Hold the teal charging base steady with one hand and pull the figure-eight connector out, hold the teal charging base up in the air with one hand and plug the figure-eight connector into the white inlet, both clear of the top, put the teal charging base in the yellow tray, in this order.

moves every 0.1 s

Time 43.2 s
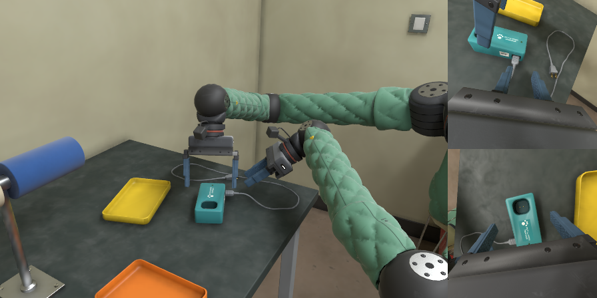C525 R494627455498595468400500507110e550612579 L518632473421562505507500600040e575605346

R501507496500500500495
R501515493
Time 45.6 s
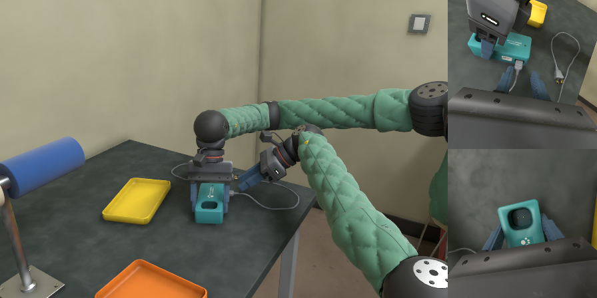C525 R493642449498595467400500507070e549619577 L512634470421562505507500600037e576606344

L485511494501500500494
L489512497
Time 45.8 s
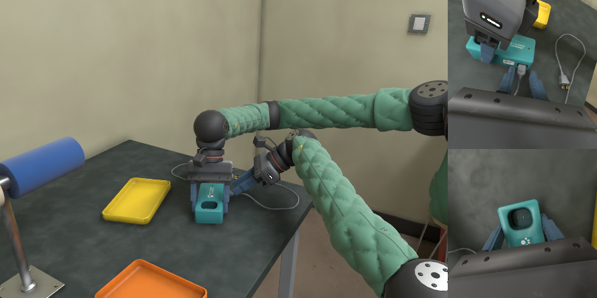C525 R493642449498595467400500507070e549618577 L509637469422562505506500600031e576607343

L492510498500500501500
L496506499
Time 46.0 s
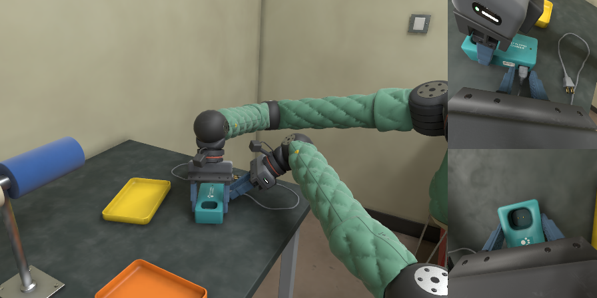C525 R493642449498595467400500507070e549618577 L507640469421562505506500600031e576609343

L498503500
hold
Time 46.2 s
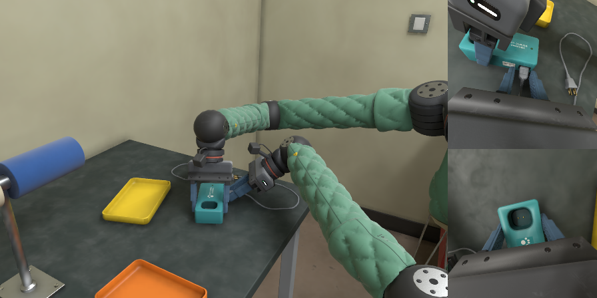C525 R493642449498595467400500507070e549618577 L506641469421561505506500600031e576610343

L501499500
L502499500500500500469
hold
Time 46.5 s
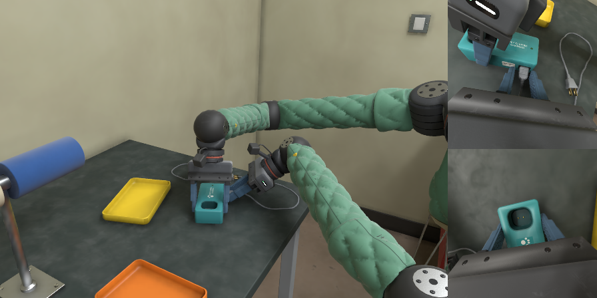C525 R493642449498595467400500507070e549618577 L506641469421561505506500600031e576610343

hold
hold
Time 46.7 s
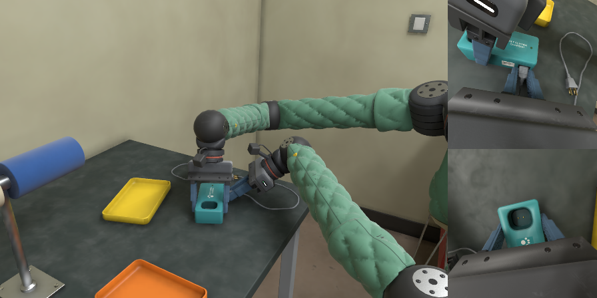C525 R493642449498594467400500507070e549618577 L506641469421561505506500600020e576610344

hold
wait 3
L503497498500501500500
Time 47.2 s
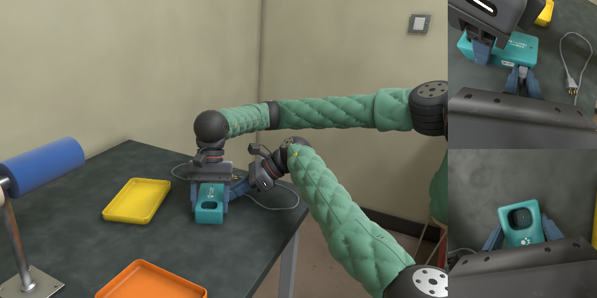C525 R493642449498595467400500507070e549618577 L506641469421561505506500600018e576610343

L506497498500502499500
L508497498500502499500
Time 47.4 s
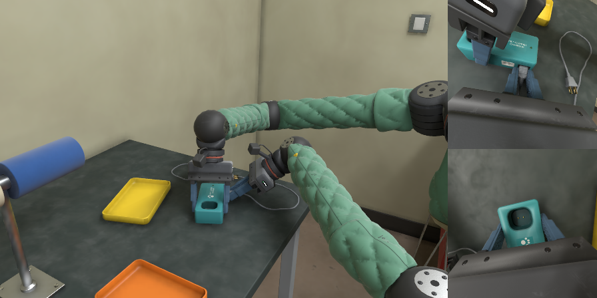C525 R493642449498595467400501508070e549618577 L506641469422562506507500600018e577610343

L509497498
L509497498500501500500
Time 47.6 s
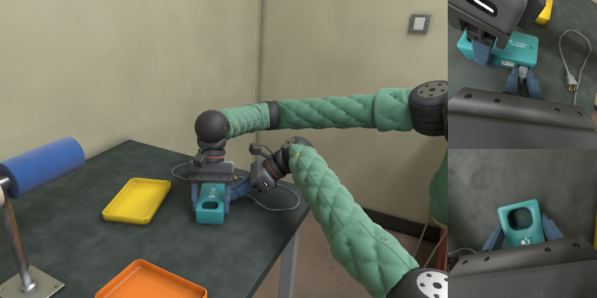C525 R494642449498595467400501509070e549618577 L507641469422562507509500600018e577610342

R499499501 L509497499
L510497499
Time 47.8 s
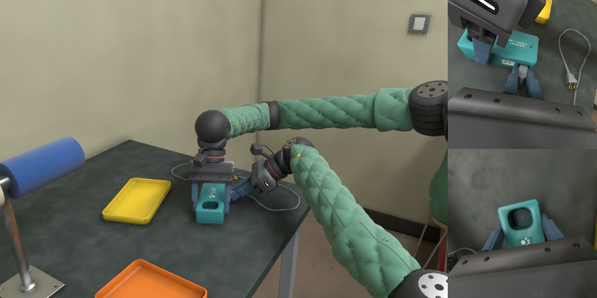C525 R494642449498595467400501510070e549618577 L508641468422562508510500600018e577610341

L510497499
L508497499
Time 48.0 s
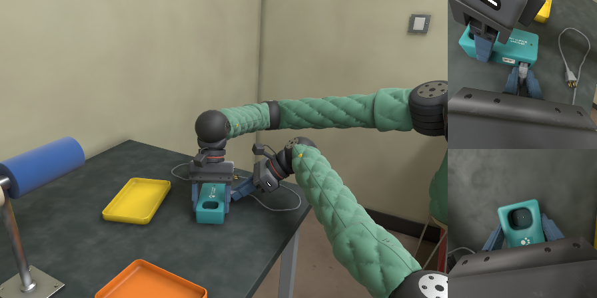C525 R494642449498595468400501509070e549618577 L510641468422562508510500600018e577610341

R499499500500498501500
hold
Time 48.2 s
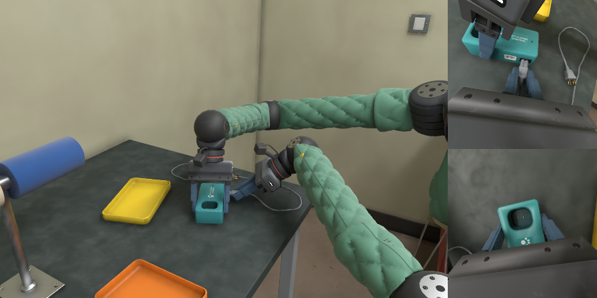C525 R493642449498595467400500507070e549618577 L510641468422562508510500600018e577610341

hold
L507498499e500500500
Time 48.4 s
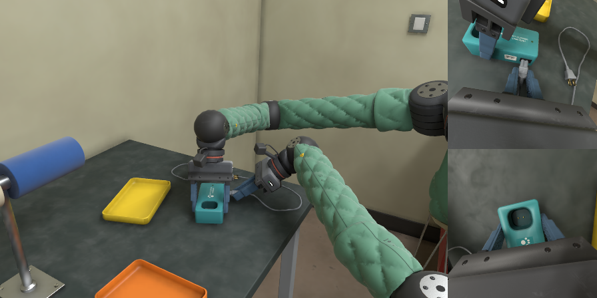C525 R493642450498595467400500507070e549618577 L510641468422562508509500600018e577610341

R501497500 L512497499e501501497
R501493500 L511493498e501499497
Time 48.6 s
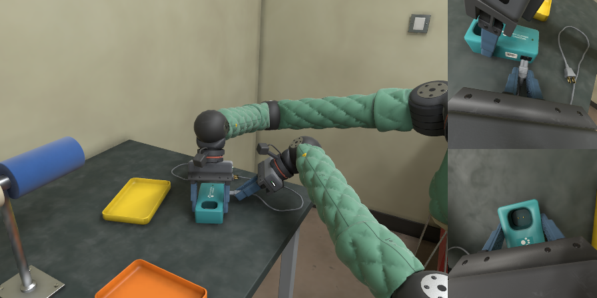C525 R493642450498594467400500507070e549618577 L513640468422562508510500600018e578610340

R501487499 L506488497
R500480499500500499500 L501481496500499499500
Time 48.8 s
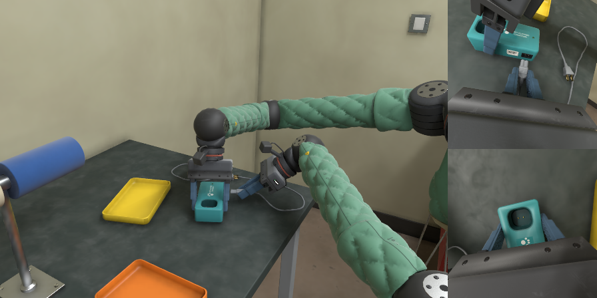C525 R493641450498594467400500507070e549618577 L514639468422562508510500600018e578608339

R498474500500500497500 L498475494500499497500
R494471500500500493500 L494469493500499493500e497482501
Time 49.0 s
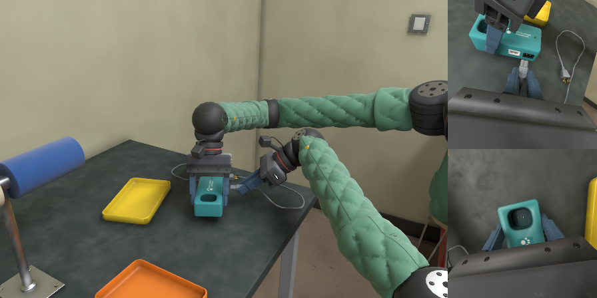C525 R493637450499594467400501507070e548616576 L513635467423563507509500600018e578606339

R490470500500500489500 L489464492499499489500
R487471500500500486500 L484463492499499486500
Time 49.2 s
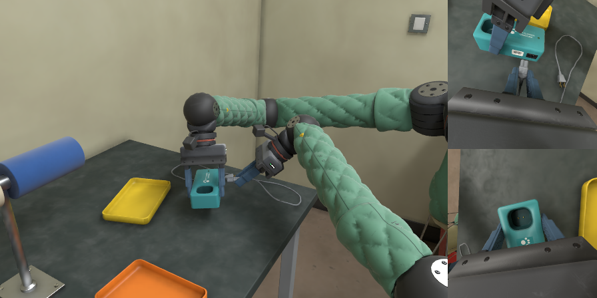C525 R490629450507594467401510507070e545615572 L511626465428570506508500600018e577600339

R485473500500500486500 L481465492499499486500
R484476501499500487500 L480469493499499487500
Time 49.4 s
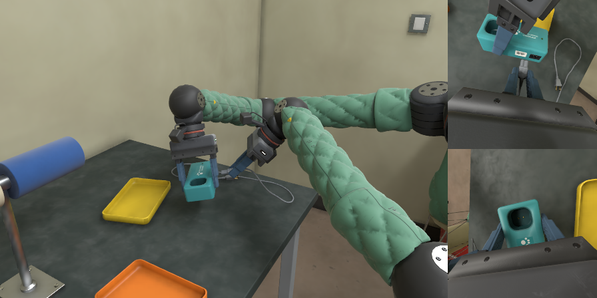C525 R487624450518592466402521507070e543613568 L506619463436577505507500600018e576596341

R486481501499500489500 L481474494499499490500
R487484501500500492500 L483481497500499493500e495490513
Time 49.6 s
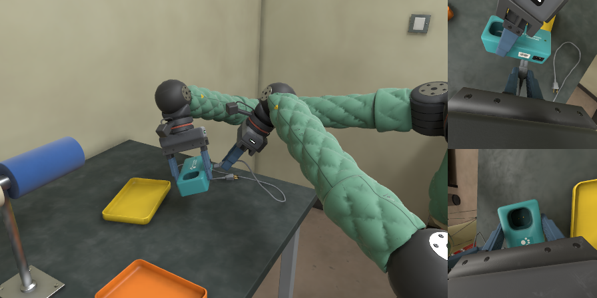C525 R483620450526590465405530507070e540613565 L502614462443582504506500600018e575592344

R490487499501500495500 L486486498500500496500e496491510
R493491499e494498489 L490491498500500498500e498496508
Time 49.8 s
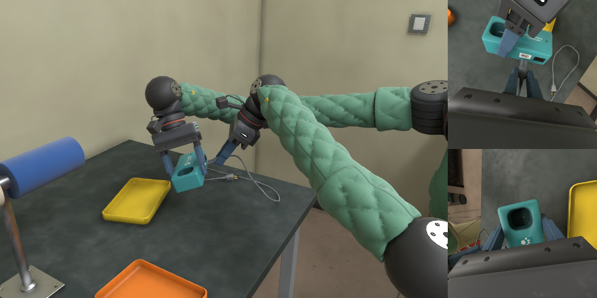C525 R481617450529589465406534507070e539611562 L498611462446584503506500600018e574589345

R496495500e496500492 L494495498
R498494500e498498495 L497494500
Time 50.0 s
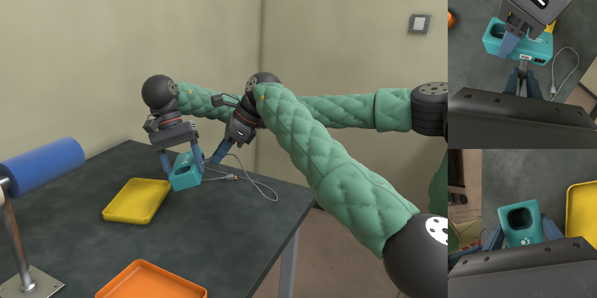C525 R479616451530589466406534507070e538610561 L496610462447585503506500600018e574588346

R501498500500500500500
hold
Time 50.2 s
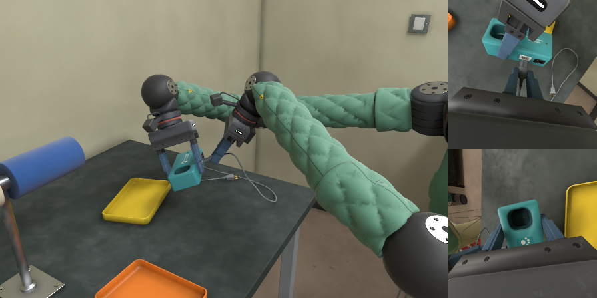C525 R479617451530589465406534507070e538610561 L496610462447585503506500600018e574588346

hold
L500500499
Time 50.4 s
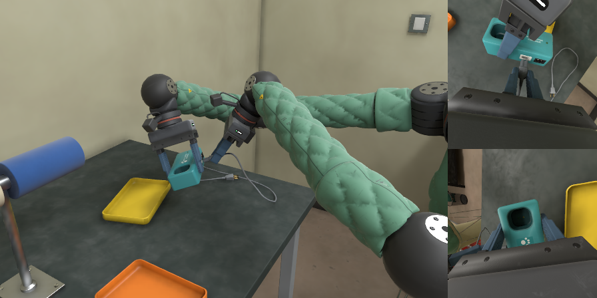C525 R479616451530589465406534507070e538610561 L496610462447584503506500600018e574588346

L498500499
L497500500
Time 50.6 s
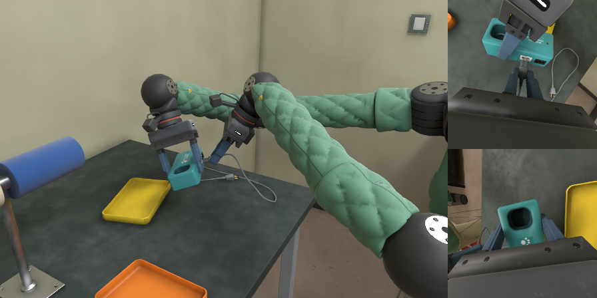C525 R479617451530589465406534507070e538610561 L495611462447585503506500600018e574589346

L497500500
L497500500
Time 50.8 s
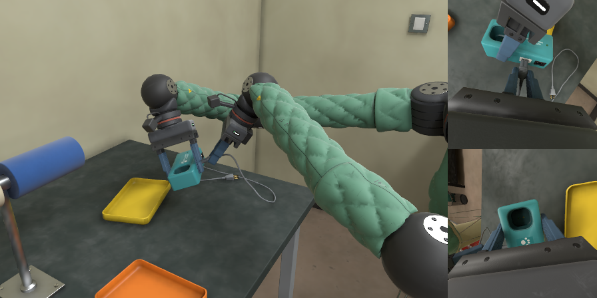C525 R479617451530589465406534507070e538610561 L494611462447585503506500600018e573589347

L497500500
hold
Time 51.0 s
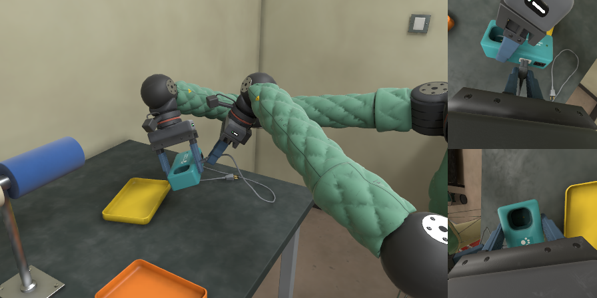C525 R479617451530589465406534506070e538610561 L494611462447585504506500600018e573589347

L499499499
hold
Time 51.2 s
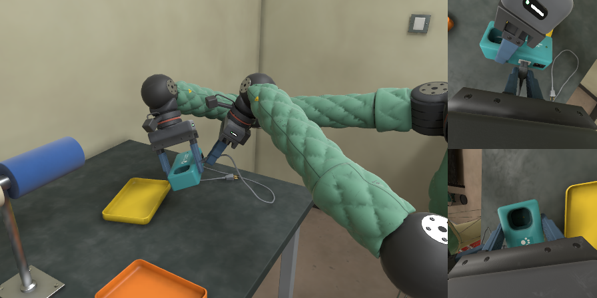C525 R479617451530589465406534506070e538610561 L493611462447585504506500600018e573589347

hold
L498500499
L495501500499499501500
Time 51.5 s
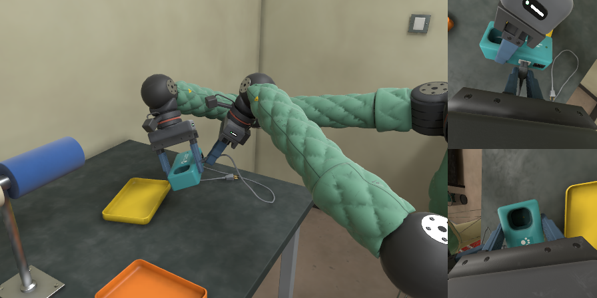C525 R479617451530589465406534506070e538610561 L493611462447585504507500600018e573589348

L493502500499498501500
L492502500
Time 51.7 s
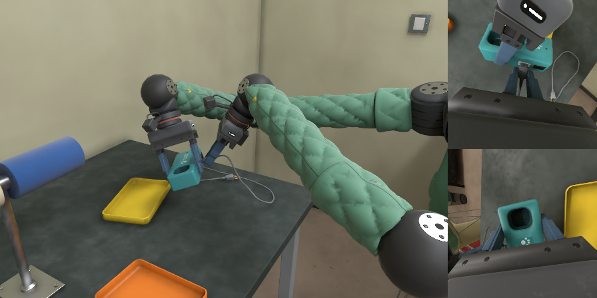C525 R479617451530589465406533506070e538610561 L492612462446584502505501600018e573589349

L492503499500499502500
L491503498500499502500
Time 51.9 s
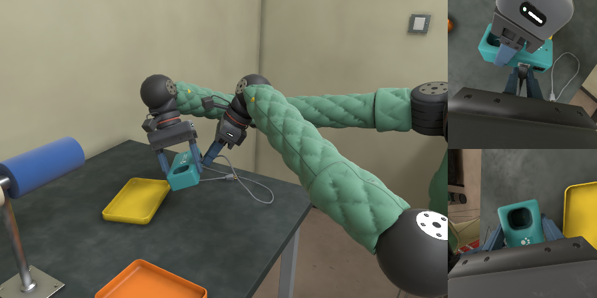C525 R478617451529589465406533505070e538611561 L491612463446584502505501600018e573589349

L491503498
R505496499 L491503498500499501500
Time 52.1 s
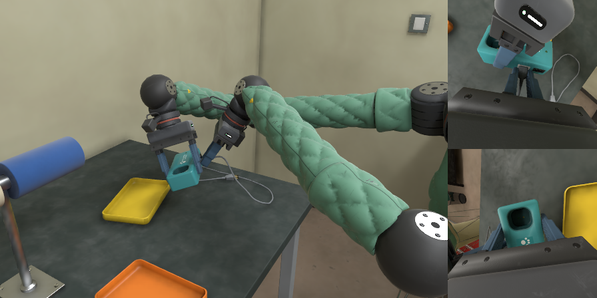C525 R478617451529589465406533505070e538611561 L490613463446584502505501600018e573589350

hold
L494502498
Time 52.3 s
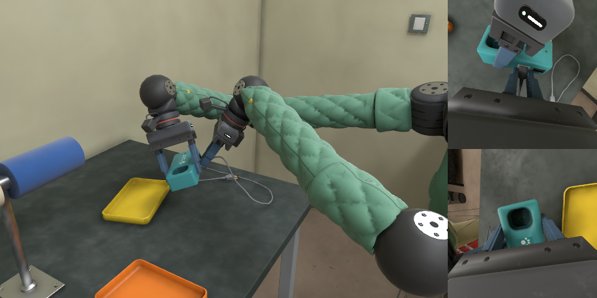C525 R478617451529589465406533504070e538611561 L489613463446584501504501600018e572590350

L498500497500500501500
L503497497501501500500
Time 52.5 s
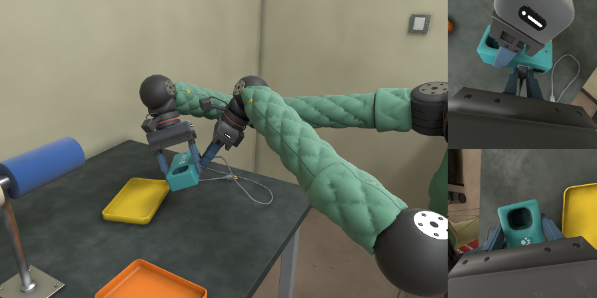C525 R478617451529589465406533504070e538611561 L489613463446584502504501600018e573590350

L505496497501502499500
L506496498
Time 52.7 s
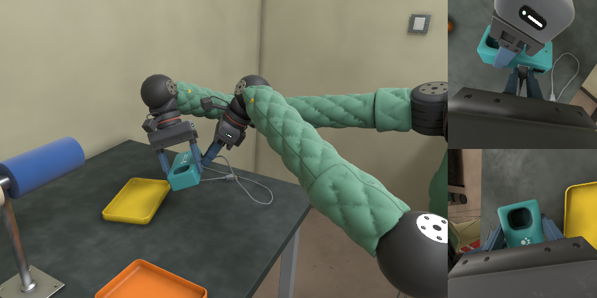C525 R479617450530589465406534506070e538610561 L490612462446584503506500600018e573590349

L504496498
L503497499500500500500
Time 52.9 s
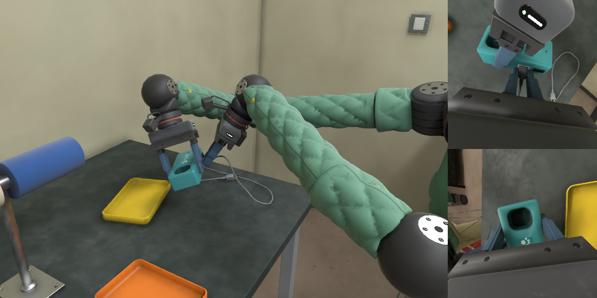C525 R479617450530589465406534507070e538610561 L491612462447584503506500600018e573590348

hold
L502497499500500500500
L502497499500500500510
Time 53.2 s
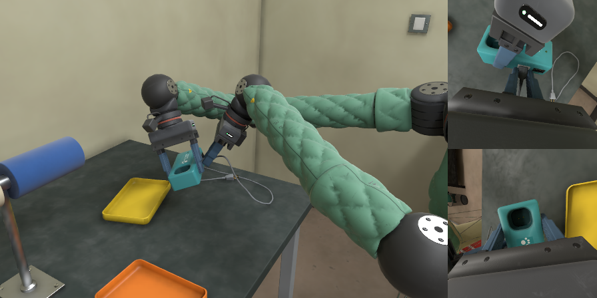C525 R479616450530589465406534507070e538610561 L491612462447585504507500600018e573590348

L502497499500500500509
hold
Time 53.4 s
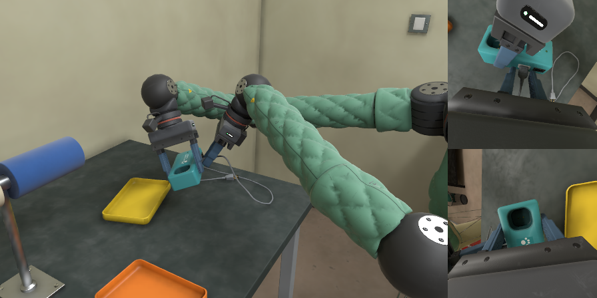C525 R479617451530589465406534507070e538610561 L491612462447585504507500600028e573590348

L502498499
hold
hold
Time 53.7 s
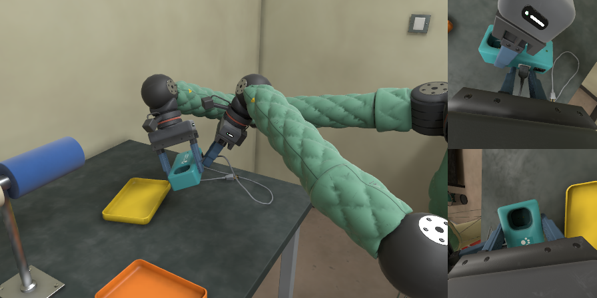C525 R479617451530589465406534507070e538610561 L491612462447585504507500600027e573590348

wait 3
L504494500
L507490500
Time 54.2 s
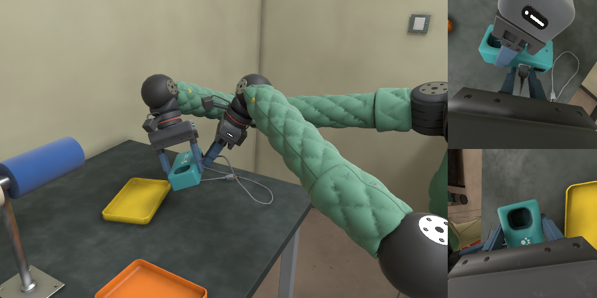C525 R479617451530589465406534507070e538610561 L491611462447585504507500600027e573590348

L512483500
R500497499e498501495 L517478500e500490500
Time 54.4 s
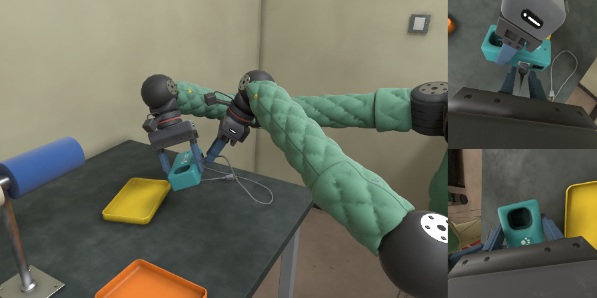C525 R479617451530589465406534507070e538610561 L493608462447585504507500600027e573588348

R495497500501501502500e498502494 L523473499
R489497502501502504500 L528470497
